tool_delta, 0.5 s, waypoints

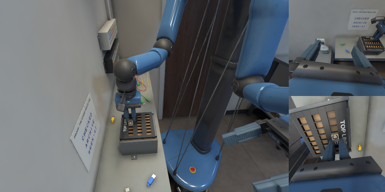R -73 440 443, 0 100 0, -100 0 -6, 17. L 173 260 146, -91 42 -6, 1 16 99, 94. Base. Camera 552, -2 59 80, 100 3 0

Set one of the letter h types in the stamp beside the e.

R499500491500500500515 L500500500 B500500500
